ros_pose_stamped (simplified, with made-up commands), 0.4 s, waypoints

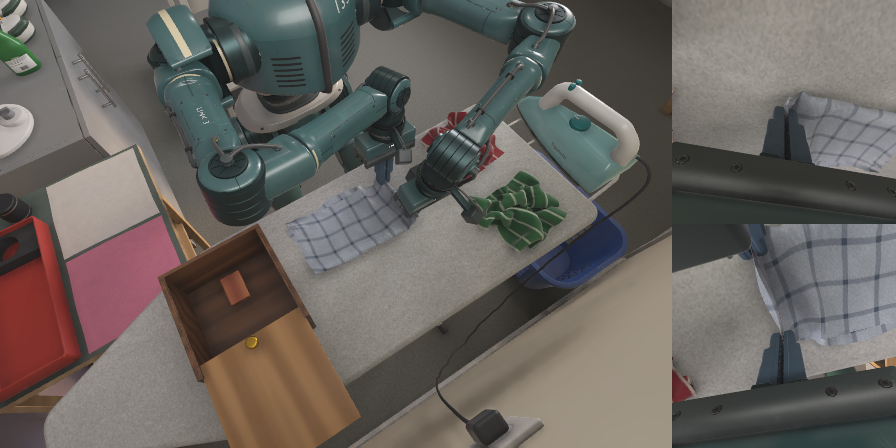R 326 23 161, 15 -8 -99, -3 -100 8, 3. L 424 27 160, -16 -7 -98, -2 -100 7, 2. Base. Camera 660 -254 813, -40 19 -90, 52 85 -6
right_pose: {position: {x: 0.3264, y: 0.0228, z: 0.1605}, orientation: {x: 0.996, y: -0.010, z: 0.077, w: 0.039}}
right_gripper: {position: 0.0027}
left_pose: {position: {x: 0.4238, y: 0.0272, z: 0.1599}, orientation: {x: 0.996, y: -0.012, z: -0.081, w: 0.036}}
left_gripper: {position: 0.0025}
base: {forward: 0.0000, left: 0.0000, turn_left: 0.000}

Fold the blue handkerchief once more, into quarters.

right_pose: {position: {x: 0.3253, y: -0.0374, z: 0.2177}, orientation: {x: 0.996, y: -0.015, z: 0.077, w: 0.032}}
right_gripper: {position: 0.0052}
left_pose: {position: {x: 0.4230, y: -0.0332, z: 0.2175}, orientation: {x: 0.996, y: -0.017, z: -0.081, w: 0.029}}
left_gripper: {position: 0.0000}
base: {forward: -0.0001, left: 0.0001, turn_left: 0.000}
